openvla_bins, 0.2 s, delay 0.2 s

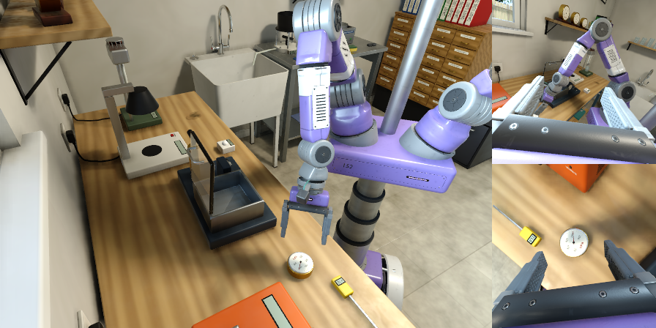R 151 186 790, -9 97 22, -97 -13 19, 94. L 485 -92 543, -90 -22 38, 43 -62 66, 94. Camera 739, 1 -79 -61

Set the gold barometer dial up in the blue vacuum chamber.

128 128 128 128 128 128 255 128 128 128 128 128 128 255
